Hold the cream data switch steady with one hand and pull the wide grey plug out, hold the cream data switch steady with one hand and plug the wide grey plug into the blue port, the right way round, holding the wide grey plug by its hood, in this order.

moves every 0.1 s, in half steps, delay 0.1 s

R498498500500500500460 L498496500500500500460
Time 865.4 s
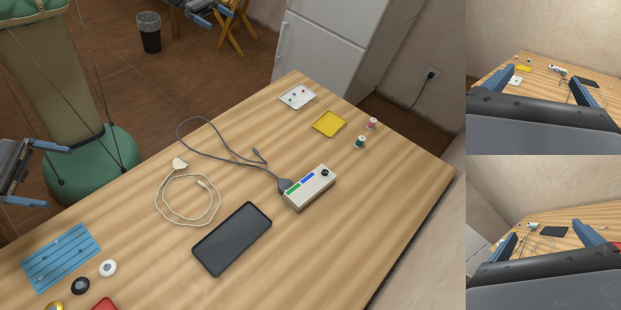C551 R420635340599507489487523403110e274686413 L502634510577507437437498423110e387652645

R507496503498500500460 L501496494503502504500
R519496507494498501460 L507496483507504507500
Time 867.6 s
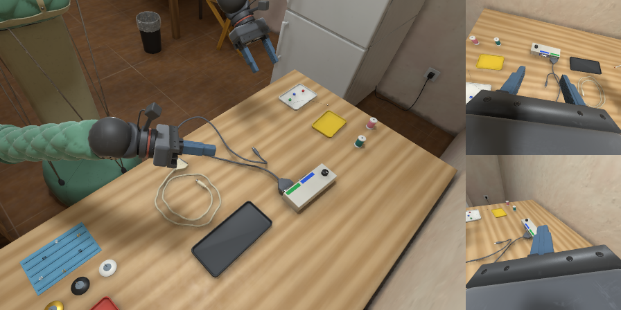C551 R503631360597522508517461409000e333662391 L537631439551561439423500436070e490621598

R599490524479490506500 L529494408e513558380
R597492522477490506500 L529494408e511548383
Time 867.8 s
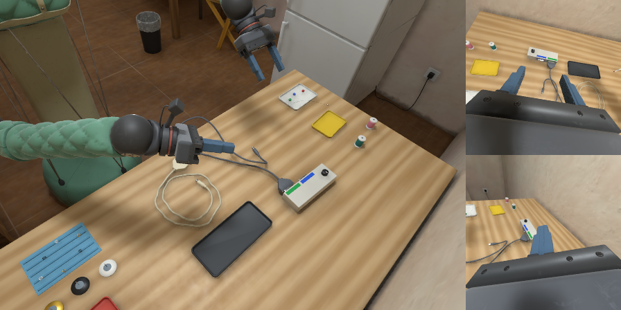C551 R514630362596525510521455413000e342656390 L540631430551561439423500436070e492627587

R599492524477490506500 L527496408e509542381
R597492522477490506500 L527496408e507532383
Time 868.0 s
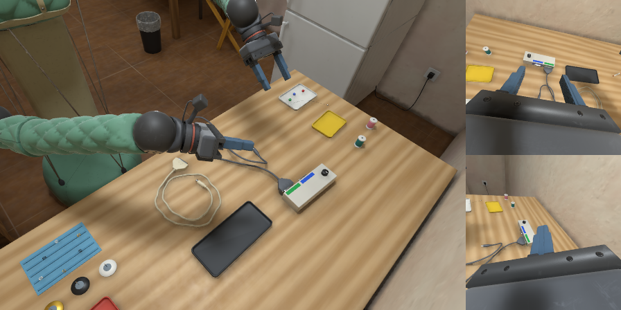C551 R525630364595528512525448418000e351649390 L544631420551561439423500436070e493631575

R597492522477490506500 L525498407e503526384
R595492521479492506500 L523496409e501520386
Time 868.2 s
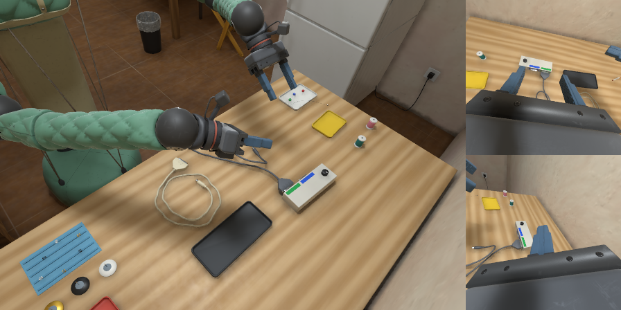C551 R535630366594531513529442424000e360642390 L547631410551561439423500436070e494634564

R588494520481492505500 L521498416e499516395
R576494516482492503500 L517500428e497512409
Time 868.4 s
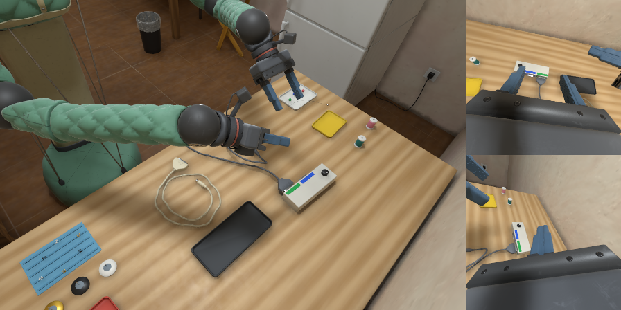C551 R546630368593533514533438429000e370633392 L550631400551561439423500436070e494636553

R559494513484494503500 L513498441e496508424
R540496510488496502500 L507498458500500500500e496506442
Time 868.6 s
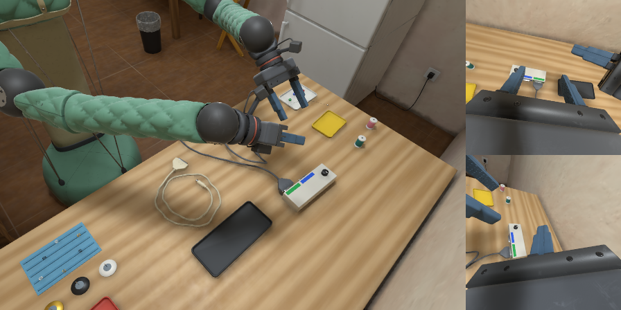C551 R554630369592535515536434434000e379625395 L552631393551561439423500436070e494637545

R522494509492498503500 L504496475
R507494505 L502496488
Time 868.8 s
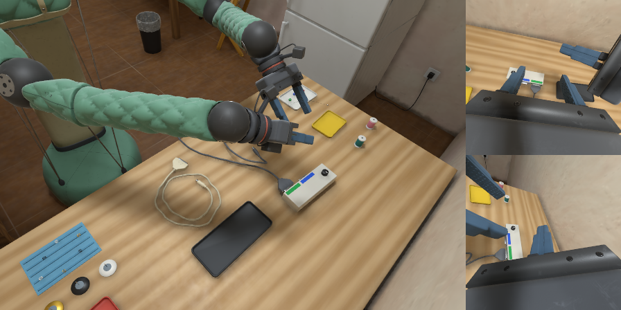C551 R559630370592537515537432437000e384619398 L553632389551561439423500436070e494637539

R498492500
hold
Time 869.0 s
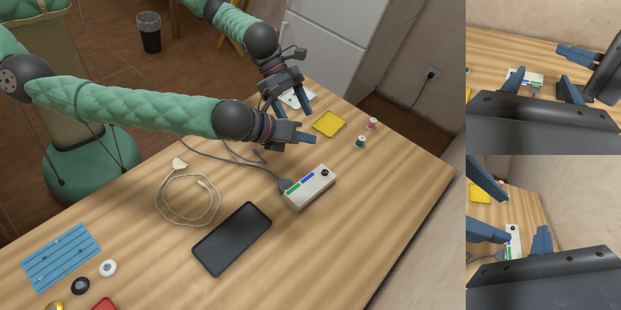C551 R560630371592538515538431438000e386617399 L554631388551561439423500436070e494637537

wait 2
L496496501
L494494501
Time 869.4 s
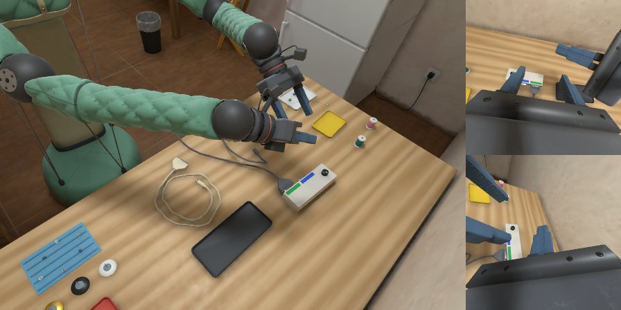C551 R560630371591538514538431438000e386616399 L554632388551561439423500436070e494637537

hold
L496494503
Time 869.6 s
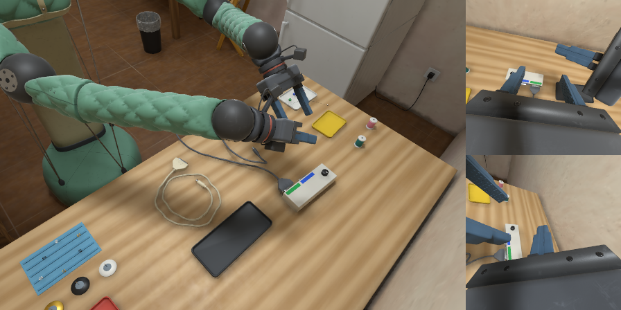C551 R560630371591538514538431438000e386616399 L553631388551561439423500436070e494637537

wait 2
R494494503 L496496501
R494498503 L496500501
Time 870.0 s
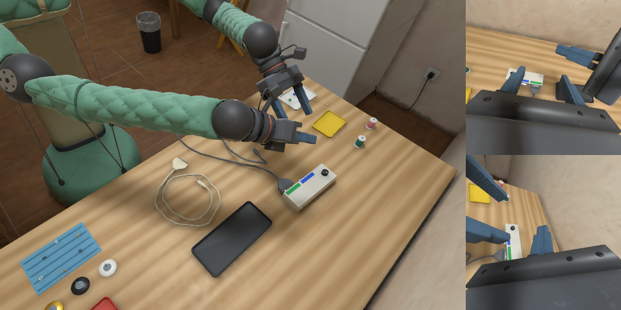C551 R560630371591538514538431438000e386617399 L553631388551561439423500436070e494637538

R494506501e523490518 L496510501e496516487
R494518499e523504518 L496522501e498530486
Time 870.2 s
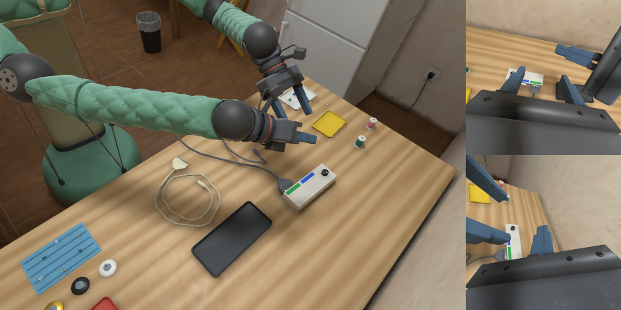C551 R560630371592538514538431438000e387617399 L553631388551561439423500436070e494637538

R494530501e523514516 L496532501e498540486
R494538501e521518517 L498538500e498544486
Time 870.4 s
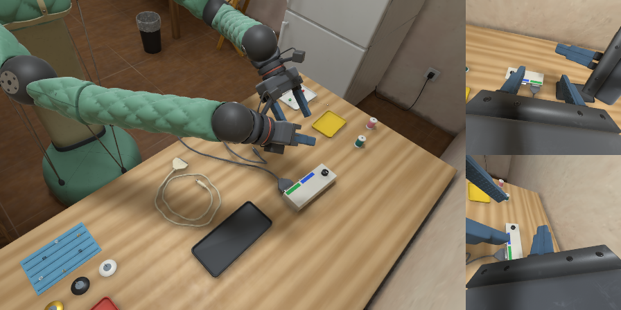C551 R560633371592538514538431438000e387619400 L553634388551561439423500436070e494640538

R492546501e521524519 L498548500e496548488
R492548501e521526519 L496550501e496550488
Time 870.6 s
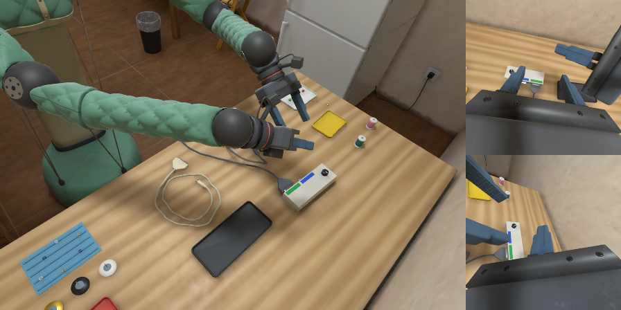C551 R560637371591538514538431438000e387623400 L553639388551561439423500436070e494644538

R494544501e523524518 L496548501e496550488
R494540501e523522516 L496542501e498548488
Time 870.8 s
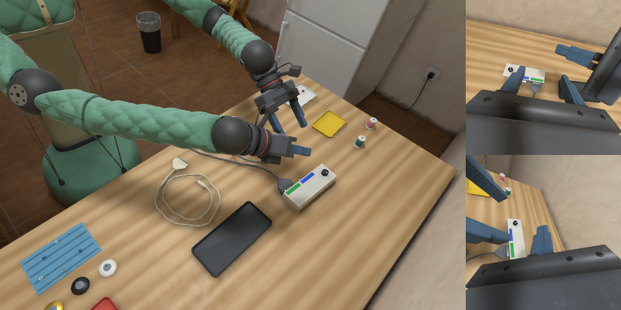C551 R560644371591538514538432438000e387629400 L553645388551561439423500436070e494649538

R494536501e521522515 L498538500e498546488
R492536501e521522515 L498538500e498548486
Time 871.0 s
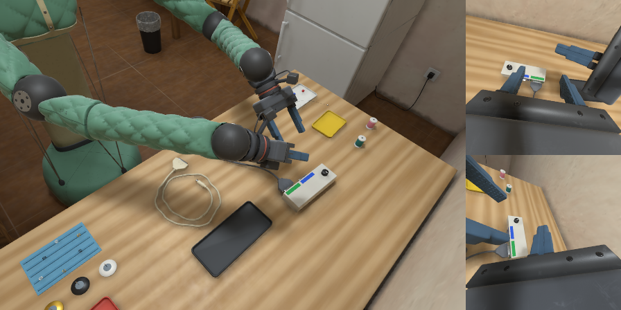C551 R560649371591538514538431438000e387633400 L553650388551561439423500436070e494654538

R492538501e521524517 L496542501e498548488
R494538501e521522517 L496540501e498546488
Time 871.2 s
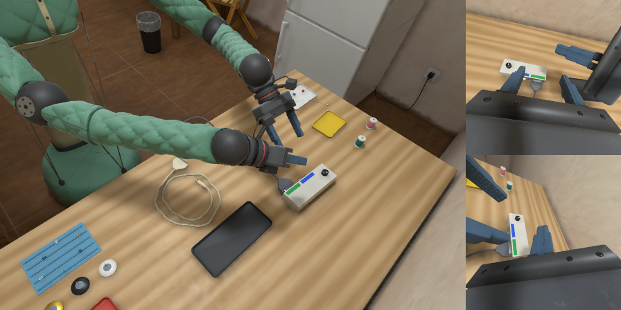C551 R560653371592538514538431438000e387638400 L553654388551561439423500436070e494659538

R494538501e521522517 L498540500e498546488
R494538501e521522515 L498540500e498546488
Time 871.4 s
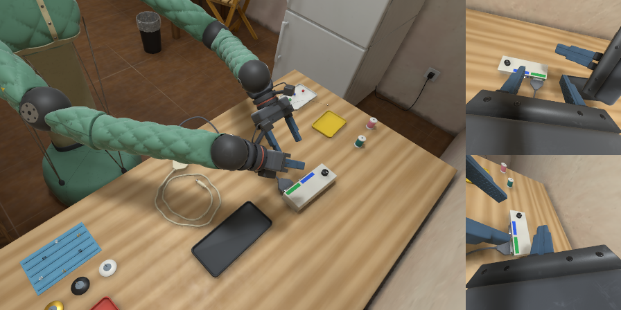C551 R560658371591538514538431438000e387643400 L553659388551561439423500436070e494664538

R494538501e521524515 L496540501e498546488
R494540501e521526515 L496542501e498550488
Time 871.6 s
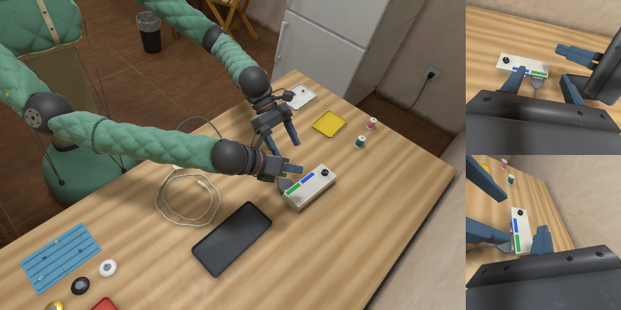C551 R560663371592538514538431438000e387647400 L553664388551561439423500436070e494668538

R494538501e521526515 L498542500e498550488
R494540501e519528515 L498542500e498550488
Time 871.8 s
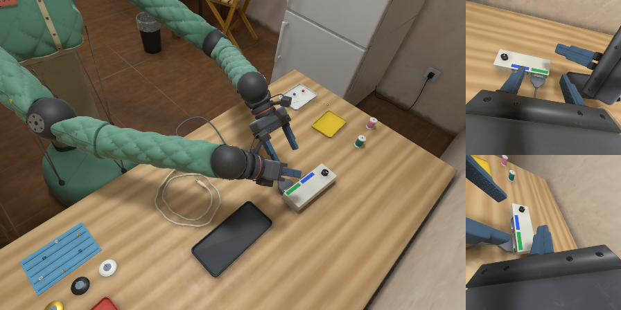C551 R560667371592538514538431438000e387652400 L553668388551561439423500436070e494673538

R494542501e519528515 L498544500e496550488
R494538501e519526515 L496540501e496548488
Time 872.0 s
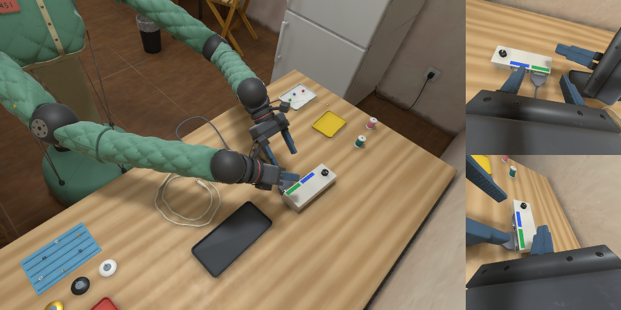C551 R560672371592538514538431438000e387657400 L553674388551561439423500436070e494678538

R494536501e519526515 L496538501e498546490
R494530501e518526513 L496530501e500544488
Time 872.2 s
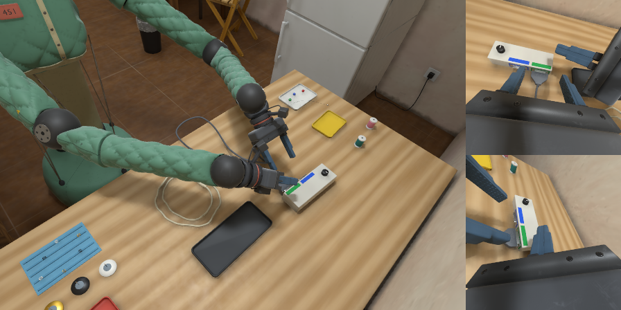C551 R560677371592538514538431438000e387662400 L553678388551561439423500436070e494683537

R494520501e518516511 L498522500e500536488
R494508501 L498510500e498522488
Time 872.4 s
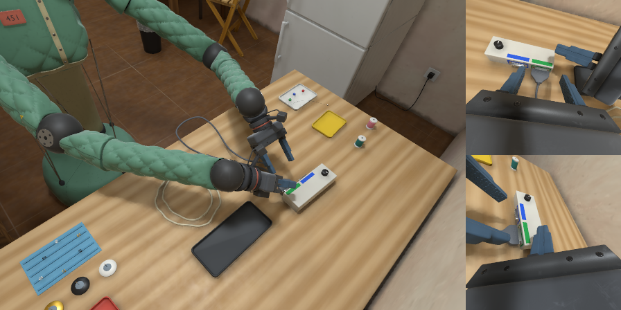C551 R560681371592538514538431438000e387667400 L553682388551561439423500436070e494688537

hold
hold
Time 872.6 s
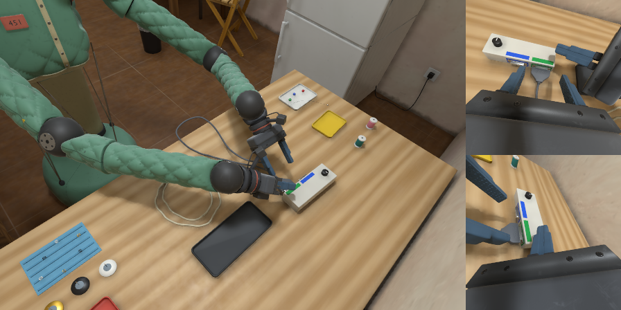C551 R560683371592538514538431438000e387669400 L553684388551561439423500436070e494690537

L496498501
R494496501
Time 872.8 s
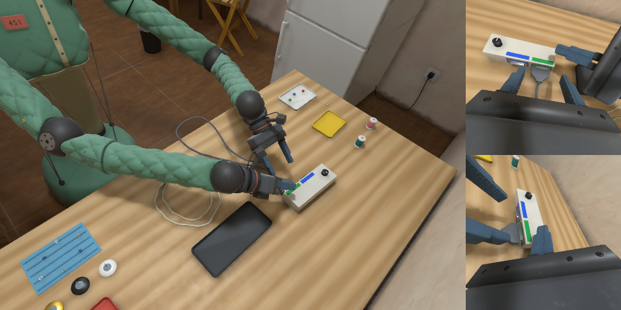C551 R560683371592538514538431438000e387669400 L553684388551561439423500436070e494690537

hold
R496506503498498498500
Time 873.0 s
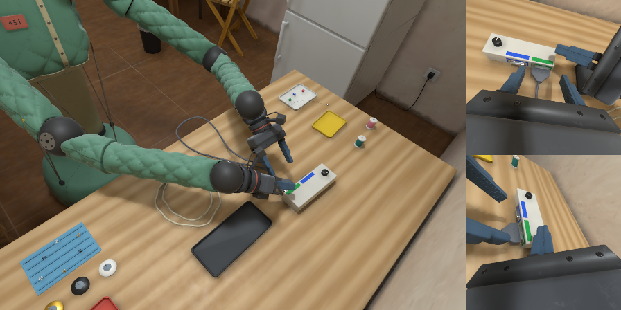C551 R559683371592538514538431438000e387669400 L553684388551561439423500436070e494690537

R503528506498496498500
R505540507498494498500
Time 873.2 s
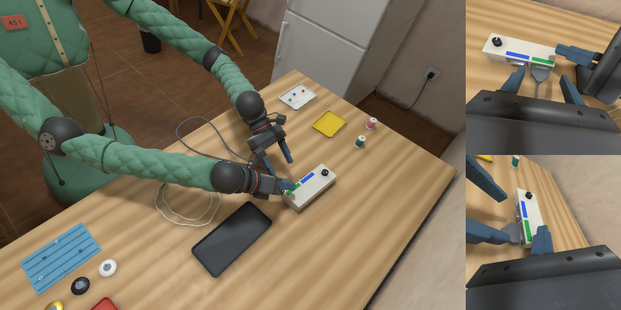C551 R560684371592537515538431439000e387669400 L553684388551561439423500436070e494690537

R503534506
R499524504498498500500
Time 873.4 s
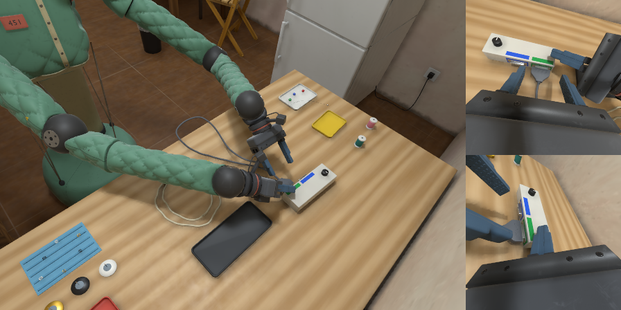C551 R561689371591537517539430440000e390668403 L553684388551561439423500436070e494690537

R494516503
R492510501
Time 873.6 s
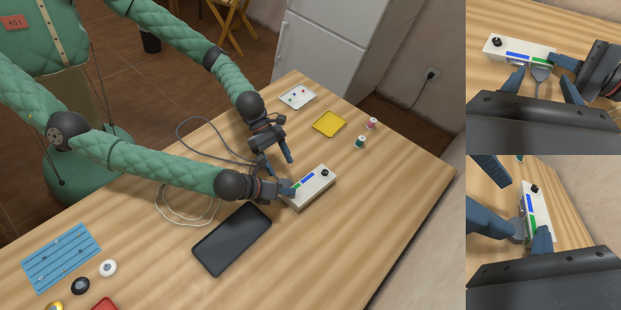C551 R562692372591537517540430441000e391667404 L553684388551561439423500436070e494690537

R492516499
R490522500500500502500
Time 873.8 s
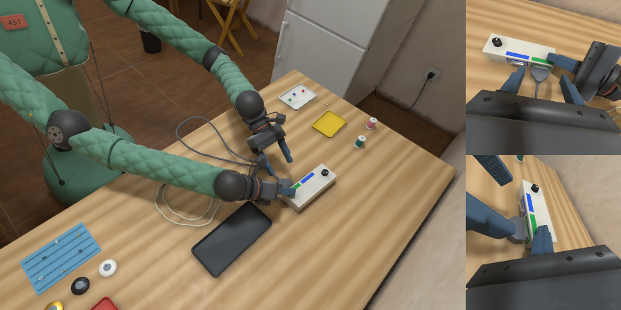C551 R562692372592536517539429441000e392666405 L553684388551561439423500436070e494690537

R490528500
R492534501
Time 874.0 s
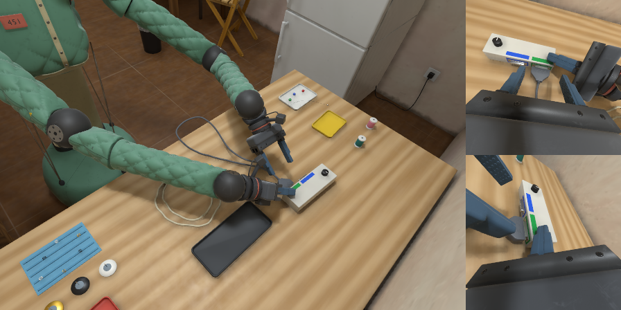C551 R562692372592535517539429441000e392666406 L553684388551561439423500436070e494690537

R492538501
R492540501
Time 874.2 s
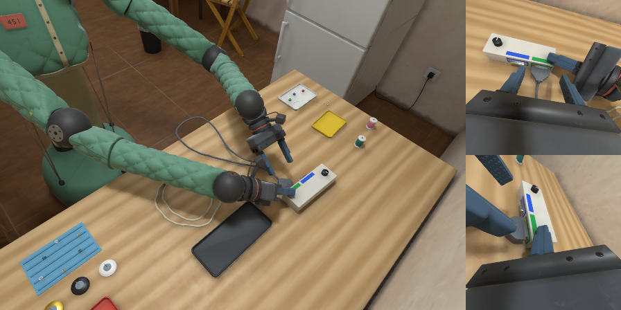C551 R562692372592534518538428441000e392666406 L553684388551561439423500436070e494690537

hold
R492540499
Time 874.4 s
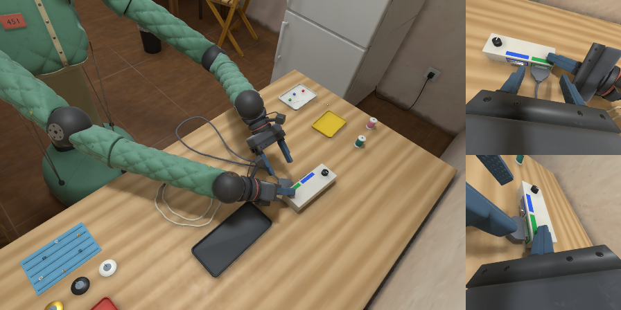C551 R562692372593533518537428441000e393666407 L553684388551561439423500436070e494690537

hold
hold
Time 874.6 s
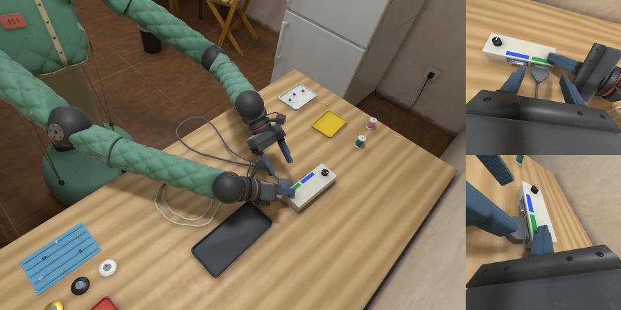C551 R562692372593533518537428441000e393666407 L553684388551561439423500436070e494690537

R492542501 L501514496
R492544501 L507532493
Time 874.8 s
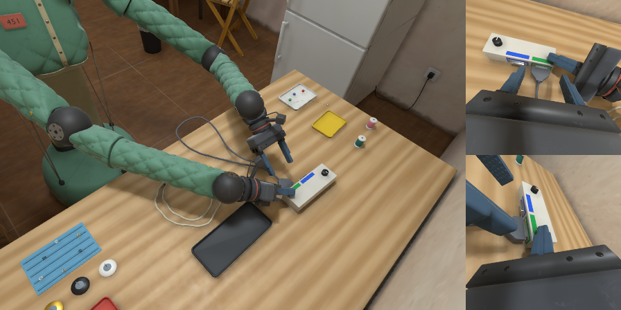C551 R562692372593533518537428441000e393666407 L553684388551561439423500436070e494690537

L512554486
R492546501 L517564481
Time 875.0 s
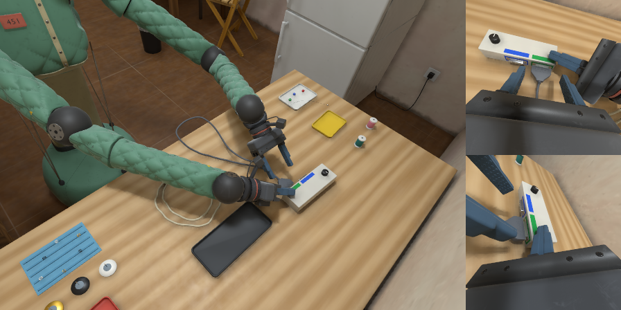C551 R562692372593533518536428441000e393666407 L554689387551561439423500436070e494691536

L520558476
L523542478e487516470
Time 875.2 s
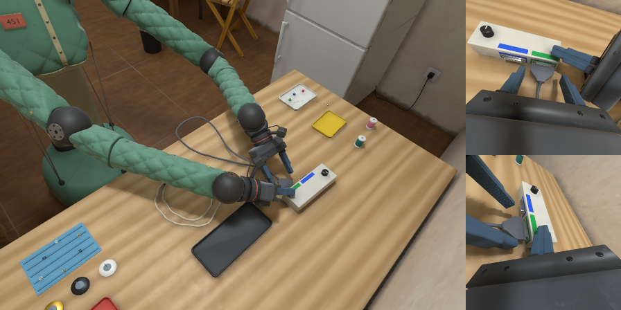C551 R562692372593532518536428441000e393666407 L556696385551561439423500436070e492693535

L517522483e489512471
L508514487500498500500e492506479
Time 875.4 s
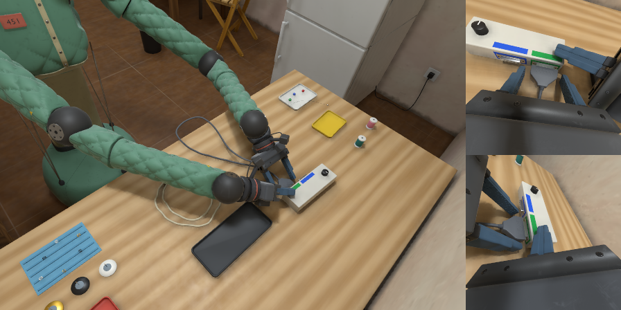C551 R562692372593532518536428441000e393666407 L558700382551561439423500436070e491694532

L505500493
R494546501
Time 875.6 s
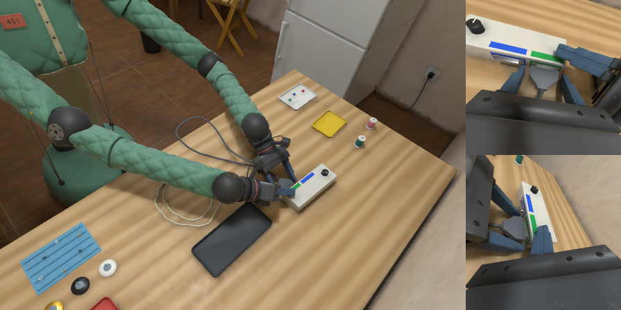C551 R562692372593532518536428441000e393666407 L559701381551561439424500436070e491695531

hold
L500500500500500500460
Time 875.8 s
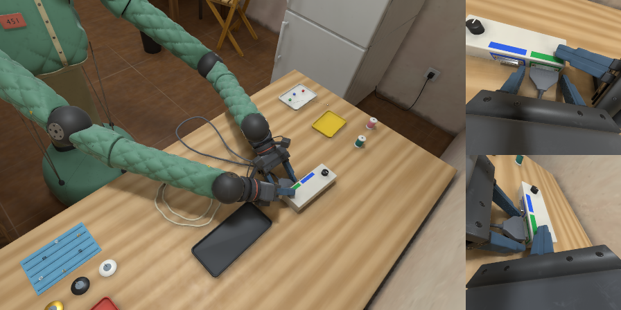C551 R562692372593532518536428441000e393666407 L559701381551561439424500435070e491695530

L500500500500500500460
L500498500500500500460
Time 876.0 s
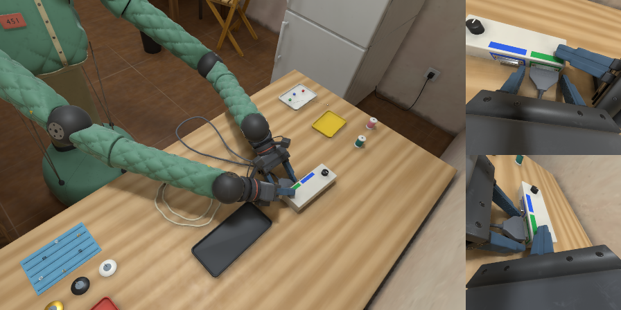C551 R562692372593533518536428441000e393666407 L559701381551561439424500435059e490695530

L498498500500500500460
R494546499 L498498500500500500490
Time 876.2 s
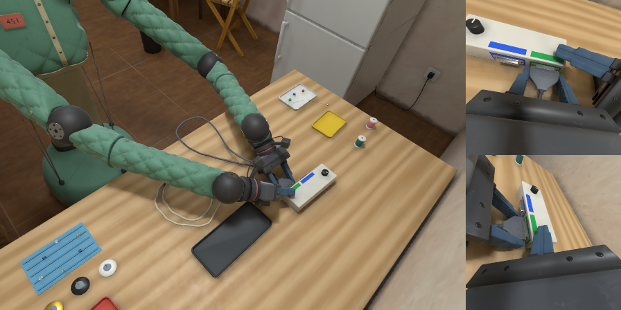C551 R562692372593533518536428441000e393666407 L559701381551561439424500435052e490695530

L498498500500500500490
L498498500500500500490
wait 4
L496498503
L493498507
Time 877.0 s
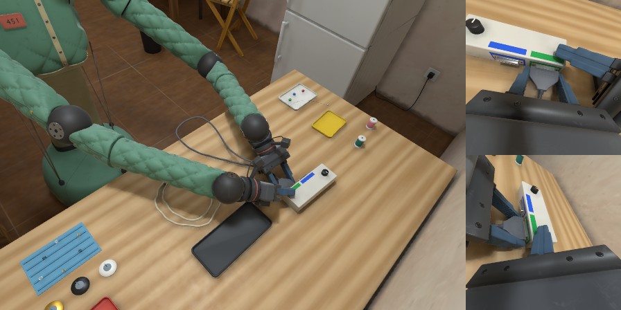C551 R562692372593533518537428441000e393665407 L559701381551561439424500435052e490695530

L491498510500498500500
L491498510500492500500
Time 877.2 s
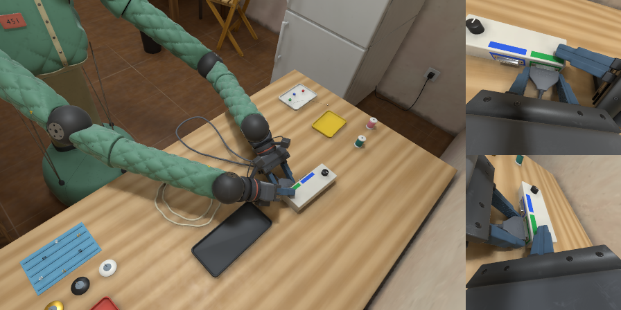C551 R562692372593533518537428441000e393666407 L559701381551561439424500435052e490695531

hold
R494544499 L491496508502502502500
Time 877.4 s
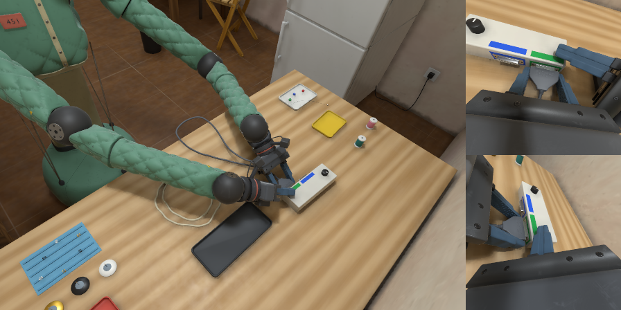C551 R562692372593533518537428441000e393666407 L559701381553560440425500434052e490695530

L493496507502510502500
L493498509500514502500
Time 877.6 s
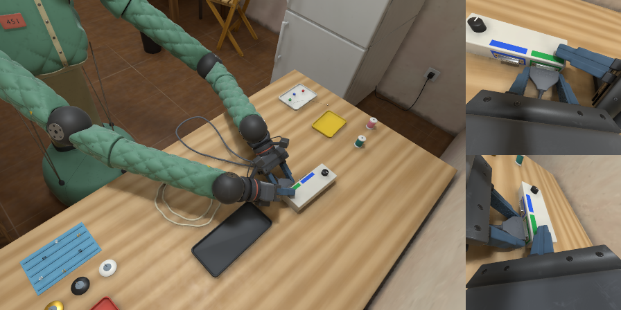C551 R562692372593533518537428441000e393666407 L559701381553560440425500434052e490695530

hold
L491496510502498500500
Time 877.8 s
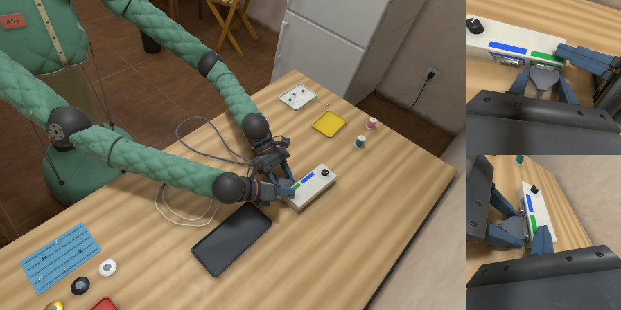C551 R562692372593533518537428441000e393666407 L559701381550560438422500437052e491694532

R494544499 L491498508502488500500
L489498508502486500500
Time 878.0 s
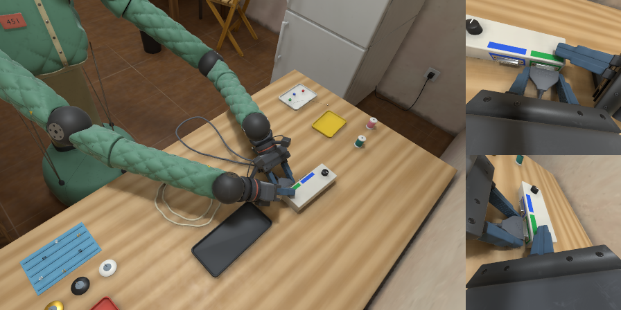C551 R562692372593533518537428441000e393666407 L559701381550560437422500438052e491694532

hold
L491496510500504502500
